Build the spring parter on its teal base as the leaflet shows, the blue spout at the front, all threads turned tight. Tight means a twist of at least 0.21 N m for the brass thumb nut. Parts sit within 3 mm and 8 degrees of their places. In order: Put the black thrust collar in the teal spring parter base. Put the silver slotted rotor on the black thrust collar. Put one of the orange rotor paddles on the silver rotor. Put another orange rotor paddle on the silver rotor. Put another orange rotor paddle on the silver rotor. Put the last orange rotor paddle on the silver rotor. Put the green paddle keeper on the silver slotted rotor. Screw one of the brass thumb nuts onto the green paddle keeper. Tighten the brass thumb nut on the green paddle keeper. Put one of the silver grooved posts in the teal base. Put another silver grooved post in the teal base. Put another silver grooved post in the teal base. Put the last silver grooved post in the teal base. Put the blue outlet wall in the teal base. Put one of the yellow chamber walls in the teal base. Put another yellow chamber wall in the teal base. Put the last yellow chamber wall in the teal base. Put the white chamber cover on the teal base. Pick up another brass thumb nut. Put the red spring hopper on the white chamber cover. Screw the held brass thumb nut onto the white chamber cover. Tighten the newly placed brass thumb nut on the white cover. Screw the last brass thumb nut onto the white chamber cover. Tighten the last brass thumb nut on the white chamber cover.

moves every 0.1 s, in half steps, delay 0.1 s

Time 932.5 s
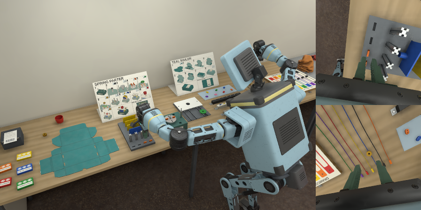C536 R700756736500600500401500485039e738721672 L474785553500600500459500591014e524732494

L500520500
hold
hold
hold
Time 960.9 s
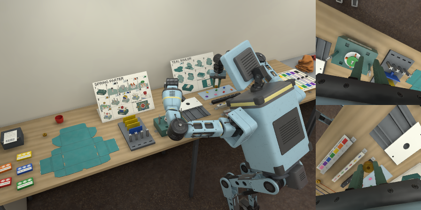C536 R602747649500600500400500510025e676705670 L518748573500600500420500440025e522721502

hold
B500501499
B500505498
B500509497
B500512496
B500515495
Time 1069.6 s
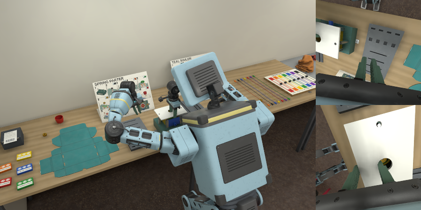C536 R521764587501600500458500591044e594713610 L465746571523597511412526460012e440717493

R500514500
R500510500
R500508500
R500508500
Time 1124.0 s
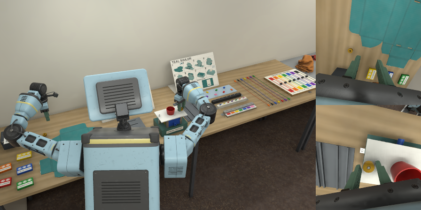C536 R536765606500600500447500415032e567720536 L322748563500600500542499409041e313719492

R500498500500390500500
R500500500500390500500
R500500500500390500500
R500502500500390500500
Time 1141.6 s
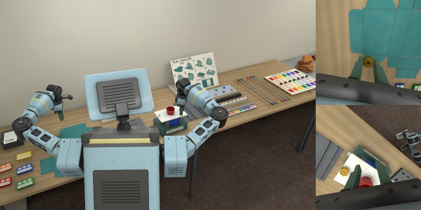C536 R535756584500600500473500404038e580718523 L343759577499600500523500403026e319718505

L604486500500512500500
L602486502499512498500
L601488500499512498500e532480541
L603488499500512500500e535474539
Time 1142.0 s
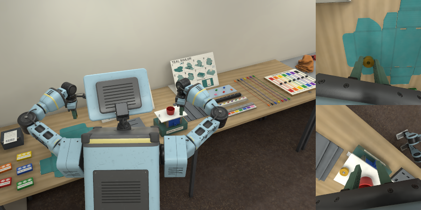C536 R535756584500600500473500404038e580718523 L366757578500600500514500401026e325714514

L604486500502512499500
L604486500500512500500
L601486500500512500500
L603486499500512500500
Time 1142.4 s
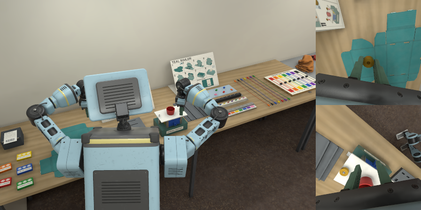C536 R535756584500600500473500404038e580718524 L389753578499600500505500400026e335710524

L602486502502512499500e560478545
L602486502500512497500e566474543
L604486500499512498500
L601488500500512500500
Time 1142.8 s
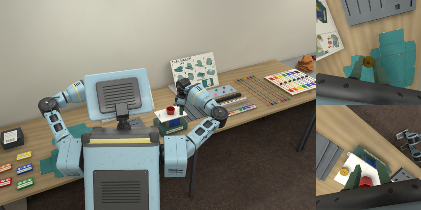C536 R535756584500600500473500404038e580718523 L412750578500600500495500400026e349705534

L601486500500512500500
L598486500502512499500
L591488500502510499500e576482522
L568492500500508500500
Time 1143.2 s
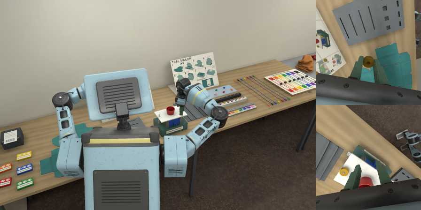C536 R535756584500600500474500404038e580718523 L435747579500600500486500401026e367702542

L543494500500506500500
L520498500
hold
hold
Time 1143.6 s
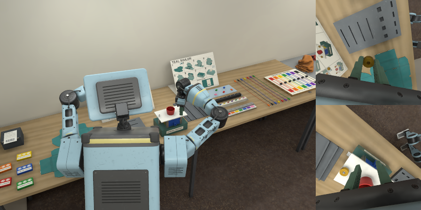C536 R535756584500600500474500404038e580718523 L439747579500600500484500401026e372701543

hold
B499498496
B496491483
B493483466
B490477453
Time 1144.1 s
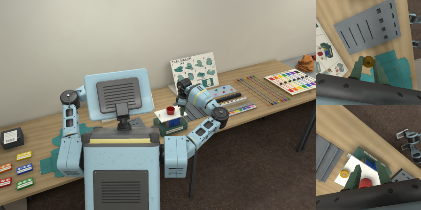C536 R541756581501600500470500405038e587718516 L445747578500600500481500402026e380701546

B489474448
B489475452
B492481463
B496490479
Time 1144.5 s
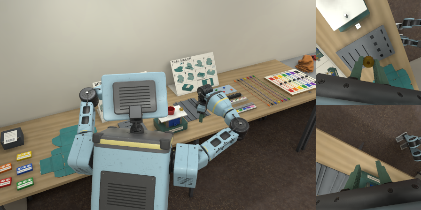C536 R574756560500600500455500411038e606718491 L479747572499600500465500406026e405701550

L495500504
hold
hold
hold
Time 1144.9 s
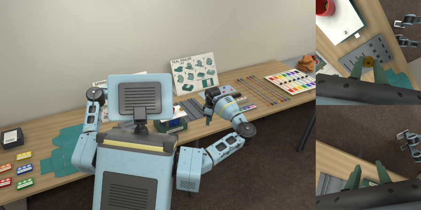C536 R575756559500600500455500411038e607718490 L480747573500600500465500406026e407701551

hold
hold
hold
L509496508500492500500
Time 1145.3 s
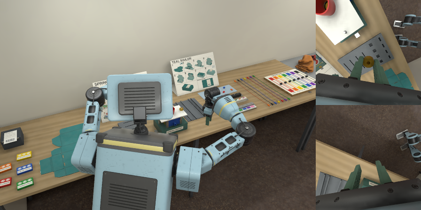C536 R575756558500600500454500411038e607718490 L480747572500600500465500407026e407701551

L522492518500482500500
L536494530500474500500
L545500538501468502500
L549506540501466502500
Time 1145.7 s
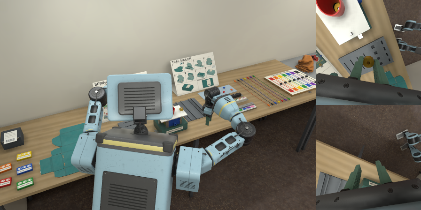C536 R575756558500600500454500411038e607718490 L486746577500600499479499402026e417701551

L549508540502466499500
L545510538502466499500
L540512535502470499500
L527518522503480500500
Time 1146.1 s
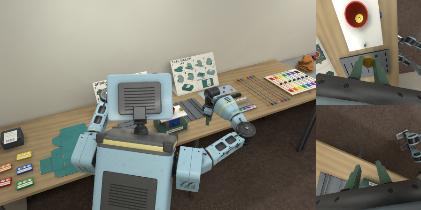C536 R575756558500600500454500411038e607718490 L496748586499600499505499400026e431704550

L513520510503488500500
L502514503
L500504500
hold
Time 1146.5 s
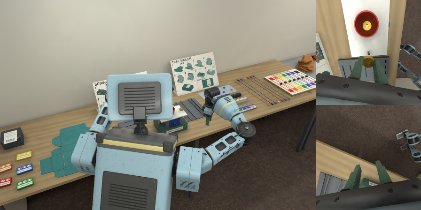C536 R575756558500600500454500411038e607718490 L499751588499600500513500401026e433706550

hold
L500520500
L499540498497500500500e495514506
L499544498e495514506
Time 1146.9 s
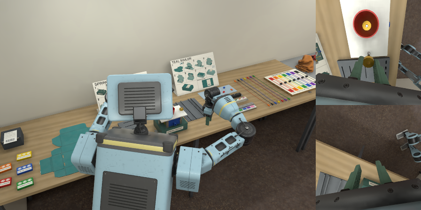C536 R575756558500600500454500411038e607718490 L499756588499600499513500401026e432708550

L500532500
L500518500
hold
hold
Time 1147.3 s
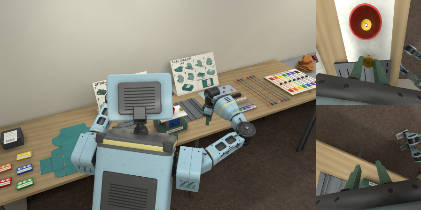C536 R575756558500600500454500411038e607718490 L499760588500600499513499401026e432709551

L500500500
L500504500
L502510499
L502512499
L500510500
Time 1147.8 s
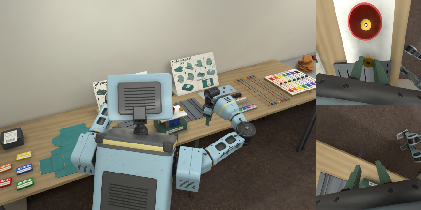C536 R575756558500600500454500411038e607718490 L499762588500600499513499401025e432710551

L500510500
L500512500
hold
L500502500
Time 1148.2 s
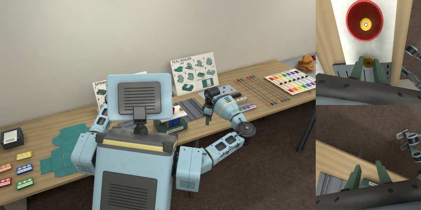C536 R575756558500600500454500411038e607718490 L499764588500600499513499401025e431711552

hold
hold
L500502500500546500500
L500502500500592500500
L500502500497606500500e504506502
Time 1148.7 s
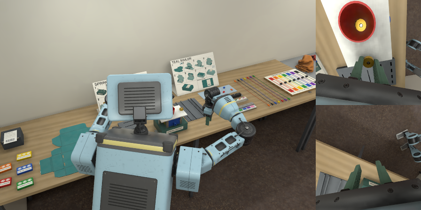C536 R575756558500600500454500411038e607718490 L499764588499600500480500402025e431712552

L500502500497608500500
L500502500497610500500
L500502500497608500500e502510503
L500502500497608500500
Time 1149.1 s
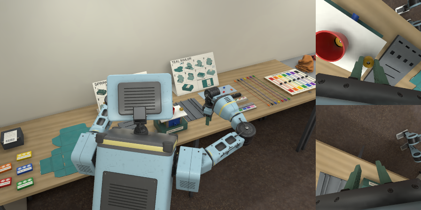C536 R575756558500600500454500411038e607718490 L499764588500600500415500448025e431714552

L500502500497608500500e504504502
L500502500497608500500
L500502500497608500500
L500502500497610500500e504506502
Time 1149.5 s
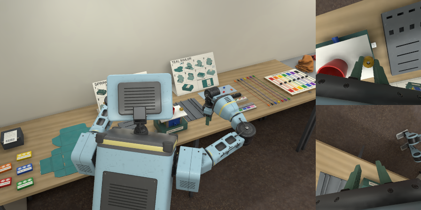C536 R575756558500600500454500411038e607718490 L499764588500600500407500537025e431715553

L500502500497608500500
L500502500497608500500
L500502500497606500500e503502500
L500502500497608500500
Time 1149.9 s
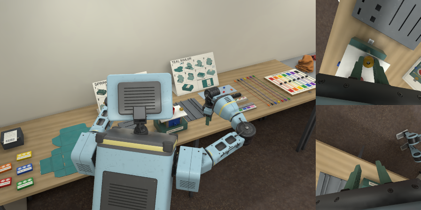C536 R575756558500600500454500411038e607718490 L499764588500600500454500589025e431716553

L500502500497610500500
L500502500497608500500
Re500500500 L500502500497604500500e503504500
L500502500497576500500
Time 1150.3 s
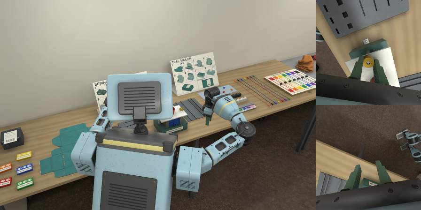C536 R575756558500600500454500411038e607718490 L499764588500600500533500594025e431717553

L500502500497550500500
L500502500498538501500
L500502500498536501500
L500502500498536501500
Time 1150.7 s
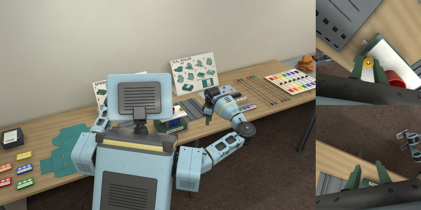C536 R575756558500600500454500411038e607718490 L499764588500600500562500578025e431718553

L500502500498540501500
L500502500497566502500e504500499
L500502500496594501500
L500502500496604501500
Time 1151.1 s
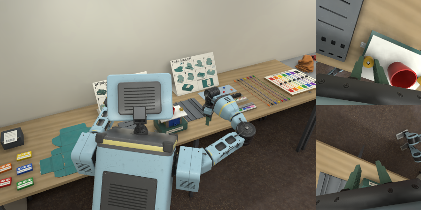C536 R575756558500600500454500411038e607718490 L499764588500600500592500538025e431719553

L500502500498606501500e503500500
L500502500498608501500
L500502500497610500500
L500502500497608500500e500500500
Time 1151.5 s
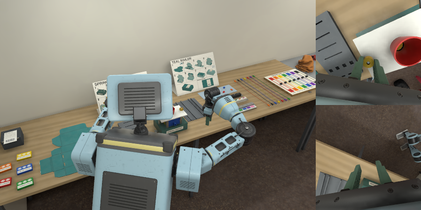C536 R575756558500600500454500411038e607718490 L499764588500600500591500459025e431720553

L500502500497600500500
L500502500497562500500
L502502499498522501500
hold
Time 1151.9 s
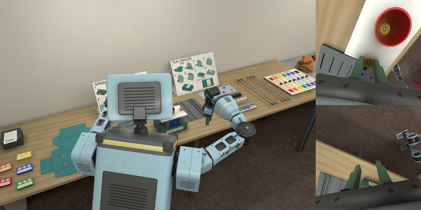C536 R575756558500600500454500411038e607718490 L498764588499600500561500421025e431719553

hold
L500502500500452500510
L500502500500406500508
L500500500501390502500e502494499
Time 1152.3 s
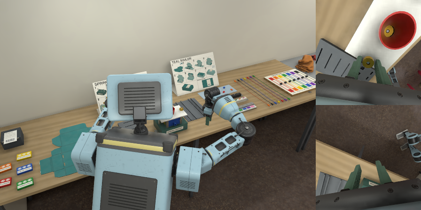C536 R575756558500600500454500411038e607718490 L499764588500600499584500446033e431720554

L500498500501390502500
L500498500503390500500
L500502500503388500500e498494501
L500500500501388502500
